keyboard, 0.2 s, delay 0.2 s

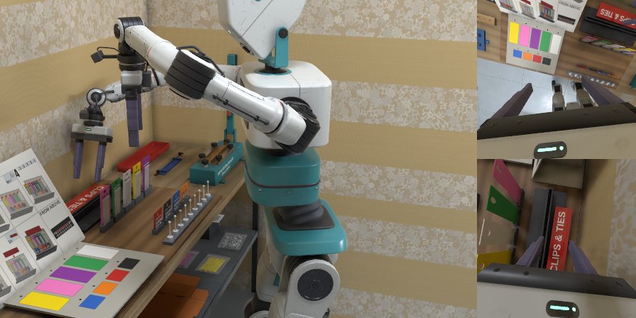R -490 717 1790, -11 93 -36, -95 0 30, 65. L -258 455 1433, 0 100 0, -10 0 100, 128. Base. Camera 1623, 0 34 94, 100 -1 0

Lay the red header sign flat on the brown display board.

R> f3
